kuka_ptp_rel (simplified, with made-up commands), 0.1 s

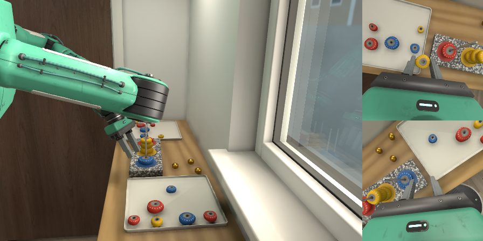R joints 73 6 -104 103 -130 101 139, 483 28 97, 39 -30 -87, -61 -79 0, 41. L joints 66 72 -93 116 47 -47 -130, 550 366 101, 49 -10 -86, -19 -98 0, 38. Torso joints 695. Base. Camera 304 -922 516, 33 89 -30, 94 -34 2

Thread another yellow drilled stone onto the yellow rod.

R: PTP_REL {A1 -0.64, A2 2.64, A3 0.62, A4 1.77, A5 0.62, A6 1.20, A7 3.30}
L: PTP_REL {A1 0.32, A2 -1.29, A3 0.51, A4 1.47, A5 -0.62, A6 -2.27, A7 1.61}
L: GRIP(28.6)
